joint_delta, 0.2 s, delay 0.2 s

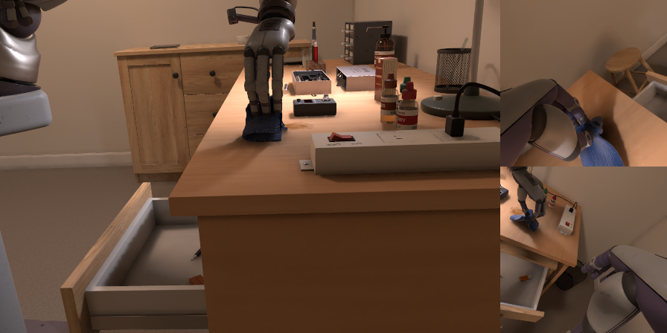R joints -44 37 108 -58 20 55, 477 137 960, 0 0 -100, 80 60 0, 106, tips 16 -12 136, 28 115 137, 6 116 138, -18 116 134. L joints 37 46 60 33 61 -99, 532 513 802, 9 -10 -99, -72 68 -13, 1, tips 17 -47 134, 24 -64 138, 5 -64 137, -13 -61 134. Camera 1140 126 942, -81 48 -32, 52 85 -5

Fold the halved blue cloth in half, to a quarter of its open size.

L543507473659578410499t503475488i499517493m500509496r500500500
